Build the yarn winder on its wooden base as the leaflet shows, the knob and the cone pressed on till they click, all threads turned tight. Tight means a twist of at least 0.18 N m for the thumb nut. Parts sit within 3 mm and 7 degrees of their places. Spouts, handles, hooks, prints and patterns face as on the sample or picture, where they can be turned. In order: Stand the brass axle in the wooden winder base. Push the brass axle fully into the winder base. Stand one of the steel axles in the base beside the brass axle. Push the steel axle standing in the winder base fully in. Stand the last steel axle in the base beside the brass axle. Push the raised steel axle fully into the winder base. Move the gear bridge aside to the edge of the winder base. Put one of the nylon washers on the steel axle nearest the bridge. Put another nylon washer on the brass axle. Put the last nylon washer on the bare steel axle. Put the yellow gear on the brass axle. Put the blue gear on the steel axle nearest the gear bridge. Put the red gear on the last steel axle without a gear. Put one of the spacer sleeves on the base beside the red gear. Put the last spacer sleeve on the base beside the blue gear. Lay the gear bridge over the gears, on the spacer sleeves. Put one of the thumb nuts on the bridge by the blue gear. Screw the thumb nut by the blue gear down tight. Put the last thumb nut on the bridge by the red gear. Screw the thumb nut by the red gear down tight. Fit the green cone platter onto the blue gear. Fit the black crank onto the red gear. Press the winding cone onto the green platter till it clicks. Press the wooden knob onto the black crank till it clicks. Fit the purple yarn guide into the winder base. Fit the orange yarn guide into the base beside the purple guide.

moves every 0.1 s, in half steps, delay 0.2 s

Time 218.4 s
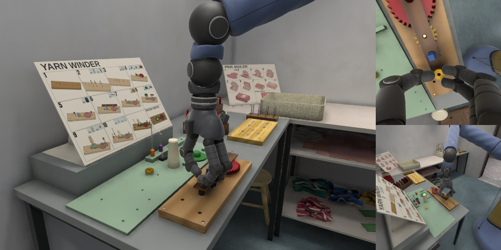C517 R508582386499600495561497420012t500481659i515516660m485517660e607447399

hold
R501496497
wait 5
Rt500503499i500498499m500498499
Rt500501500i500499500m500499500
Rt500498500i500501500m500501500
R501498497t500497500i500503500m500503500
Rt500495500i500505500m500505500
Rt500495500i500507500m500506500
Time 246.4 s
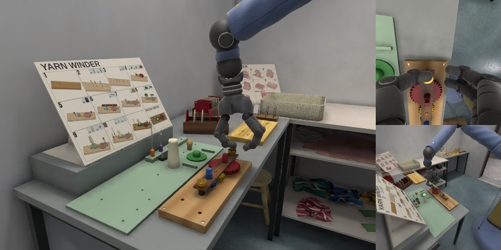C517 R543581434518598491586480452024t500476657i515523660m485524660e610438393

R482504466t500497503
R470506479t500498503
R467506498t500497503
R473504515
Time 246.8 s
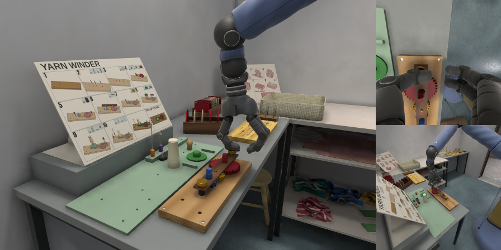C517 R543581428517598492585481452024t500476658i515523660m485524660e612437392

R487504528t500494504
R503504531t500493504
R523504525t500492504
R533504513t500492505
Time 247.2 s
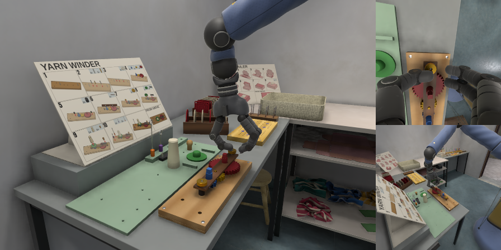C517 R538581431518598491585480452022t500479657i515523660m485524660e606439394

R537506496t500492505
R531506479
R519508465
R501508459
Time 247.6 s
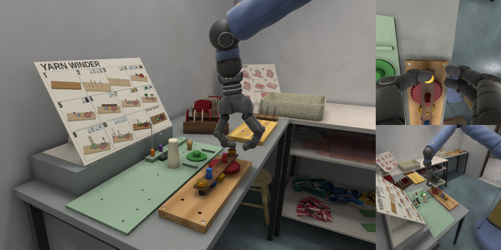C517 R542580434518598491586480452027t500474658i515523660m485524660e610438393

R482508464
R470508479
R465508499t500495504
R473506515
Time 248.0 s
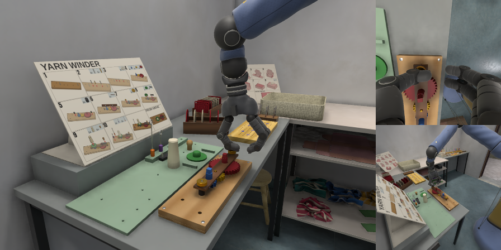C517 R543580428517598492585481452026t500475659i515523660m485524660e612438392

R487506528497500499500
R505506530
R523506525
R533506513t500493504
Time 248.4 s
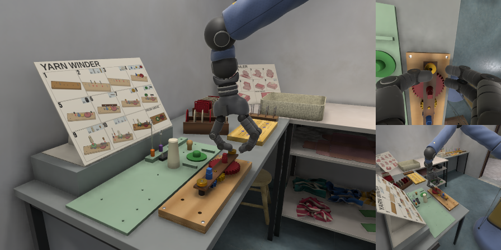C517 R538581431518598491585480452025t500476658i515523660m485524660e607439394

R536506494t500493504
R532508477
R520508462
R500508457t500498503
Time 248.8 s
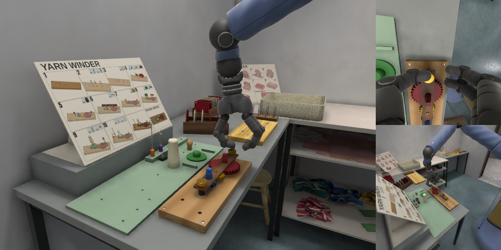C517 R542580434517598491586480452029t500472659i515523660m485524660e610439394

R482508464t500498504
R469508480
R465508499t500497504
R476506516
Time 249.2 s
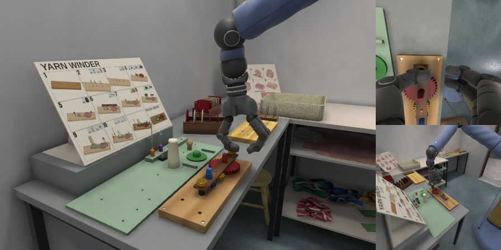C517 R543581428517598491585481451027t500474659i515523660m485524660e612438393

R489506528
R505506528t500493504
R522506517
R526506507t500492504
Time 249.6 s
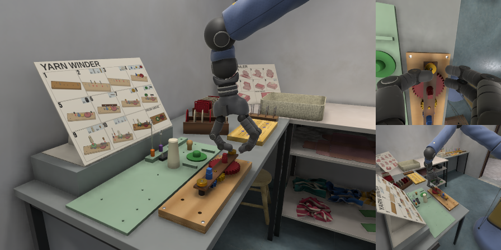C517 R538581431518598491585480452023t500477659i515523660m485524660e607439395

R520506501
hold
hold
R504508499
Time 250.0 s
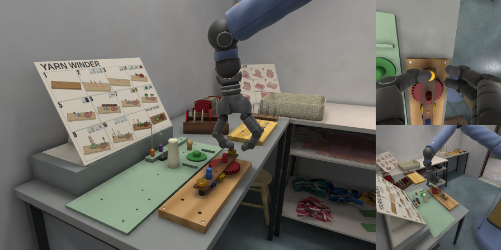C517 R541581434517598491586480452027t500474659i515523660m485524660e609439394

R512508498
R526508494
R528508485t500496503
R521508470t500497503
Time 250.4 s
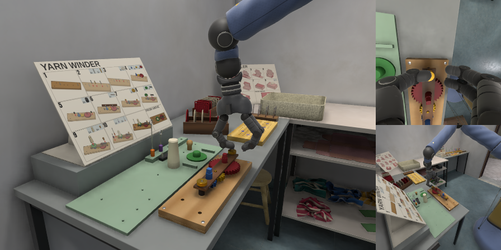C517 R541581434517598491586480452027t500474659i515523660m485524660e609439394

R501508463t500498503
R482508466t500498503
R470506479t500498503
R467506498
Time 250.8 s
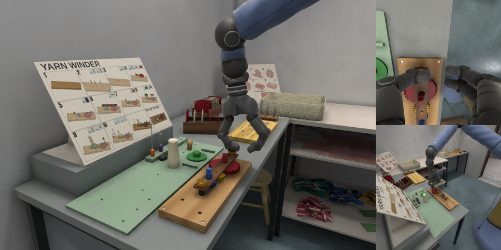C517 R544581430517598491585481452027t500474659i515523660m485524660e613438393

R474506516
R487506528t500495504
R506504532t500494504
R523504525t500493504
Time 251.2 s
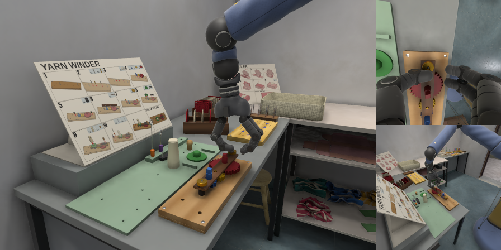C517 R538581429518598491585480452024t500477658i515523660m485524660e608440395

R535506512t500493504
R538506494t500493504
R532506477t500494504
R519506465
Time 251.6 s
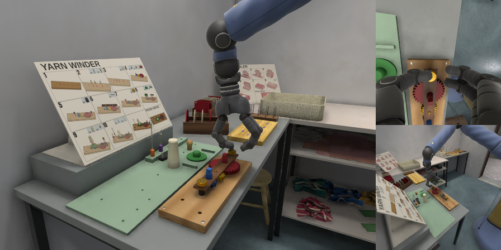C517 R541581435518598490586480452026t500475658i515523660m485524660e609440394

R500508461t500497504
R482508466
R470506479
R467506498t500496504
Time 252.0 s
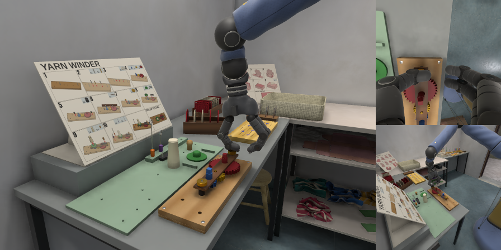C517 R544581430517598491585481452027t500474659i515523660m485524660e613439393

R474506516
R487506528t500494504
R506504532t500493504
R524504527t500492504
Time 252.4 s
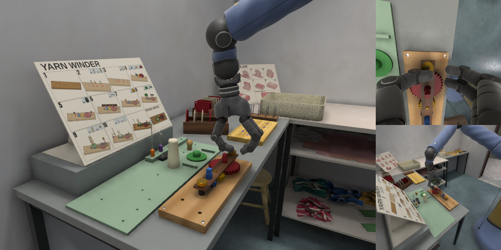C517 R538581429518598491585480452024t500477659i515523660m485524660e608440395

R533506513
R536506494
R532506477t500495503
R522508463
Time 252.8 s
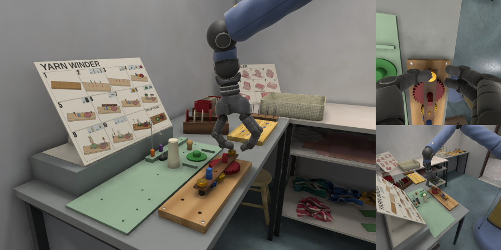C517 R541581435517598490586480452027t500474659i515523660m485524660e609440395

R505510457t500501502
R485508463t500502502
R472508479t500501502
R467506498t500500502
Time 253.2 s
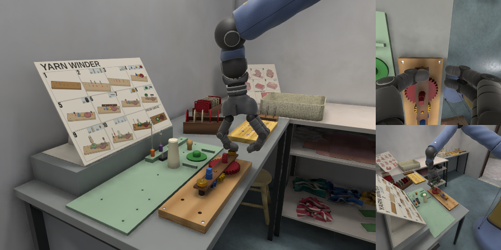C517 R544581430517598491585481451030t500471659i515523660m485524660e614439393

R477504513
R494504524
R504500522500494500500t500494503
R504494511501484502500
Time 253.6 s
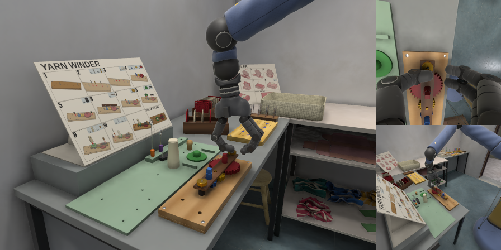C517 R539582429518598491585480452023t500478658i515523660m485524660e609440395

R501490504501474504500t500494503
R497490499502466506500t500495502
R495492498503462507500
R493494498503462507500t500502499
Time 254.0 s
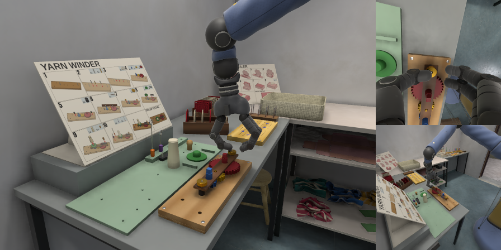C517 R539581433518598493590481461027t500474660i515523660m485524660e608438394

R495496498503462507500t500503498
R496498500500462506500t500503498
R496498500500462506500
R497500499501462508500
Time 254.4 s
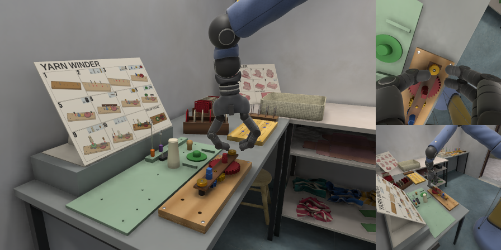C517 R537580433514599499598486488028t500473660i515523660m485524660e609435392

R497500499499462509500
R497500499498464507500
R496500500498462507500
R497502499498462507500
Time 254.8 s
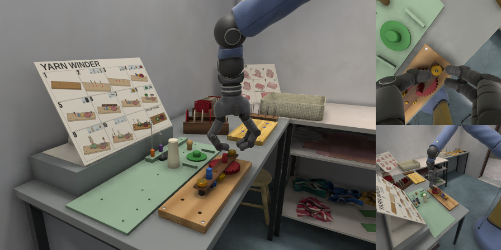C517 R536581433509600501598491516027t500474659i515523660m485524660e612434390

R499502498498470507500
hold
hold
R501496497
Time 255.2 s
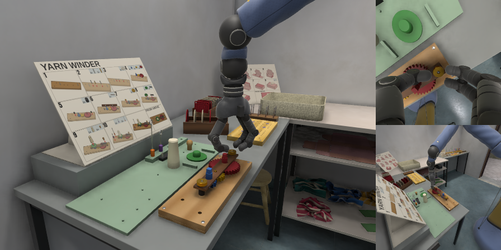C517 R535582434504600502591496541027t500474659i515523660m485524660e614433389

hold
R501498497500492500500
R499502498499476503500
R499508498498470505500
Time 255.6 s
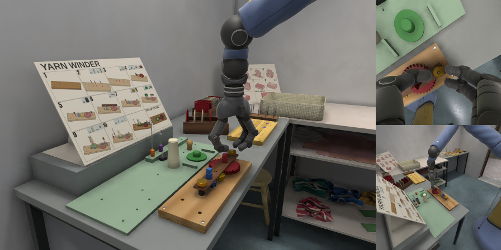C517 R535582434503600502591496542027t500474659i515523660m485524660e614433389

R499514498498474505500
R501514497499484503500
hold
hold
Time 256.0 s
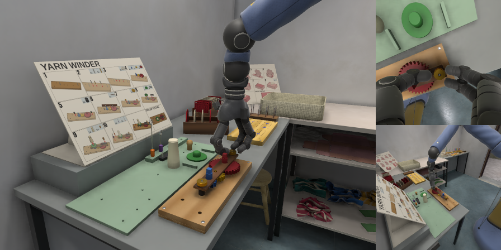C517 R535584434501600500581499559027t500474659i515523660m485524660e614433389

R501496497t500504500i500496500m500496500
Rt500505500i500495500m500495500
Ri500495500m500495500
Rt500504500i500495500m500495500
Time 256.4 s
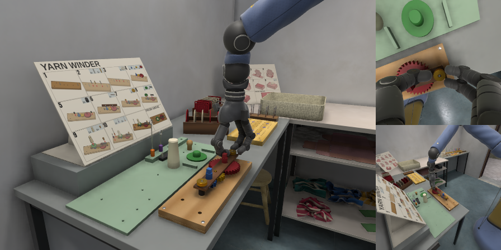C517 R535585434501600500580499560023t500476659i515521660m485522660e614434390

Rt500498500i500495500m500495500
Rt500499500i500499500m500499500
Rt500505497i500496497m500497498
Rt500512494i500492495m500493496
Rt500515492i500488494m500489494
Rm500490495
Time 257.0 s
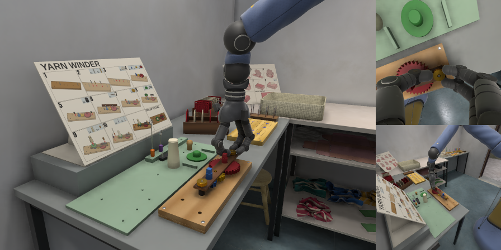C517 R535585434501600500580499560016t500478659i515517660m485517660e614434390

Rt500514493i500487494m500489495
hold
hold
hold
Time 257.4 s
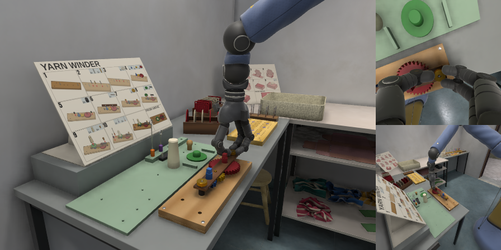C517 R535585434501600500580499559012t500481658i515516660m485515659e614434390

hold
R501496497500514500500
R499496498500530500500
R500496500500538500500
R500496500500540500500
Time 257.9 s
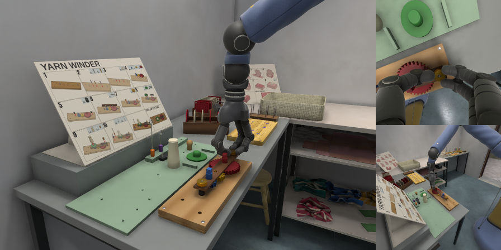C517 R535585434501600500583499556012t500481658i515516660m485515659e614434390

R501496497500540500500
R501496497500540500500
R499496498500540500500
R499496498500540500500
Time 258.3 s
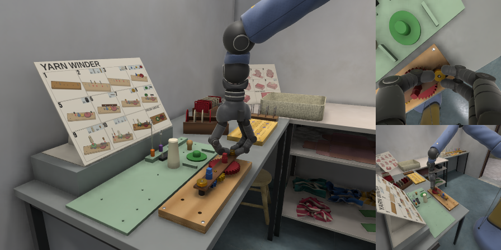C517 R535585434501600500595500531011t500481658i515515659m485515659e617438391

R499496498500538500500
R499496498500538500500
R499496498502540499500
R501496497501540497500
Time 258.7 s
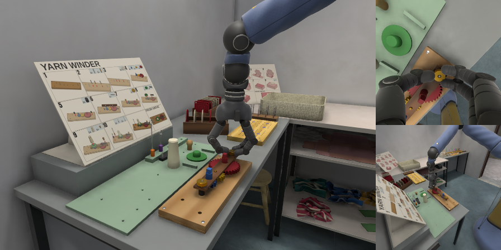C517 R535585434500600500600500503011t500482658i515515659m485515659e620441392

R501496497499540498500
R501496497500540500500
R501496497500540500500
R501496497500538500500
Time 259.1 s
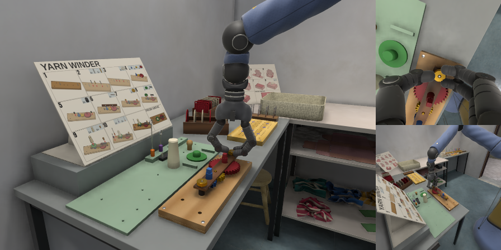C517 R535585434501600500597499474011t500482658i515514659m485516660e621444393

R499496498500528500500
R499496498500520500500i500490495m500488494
R499496498502516499500
R501496497502514499500
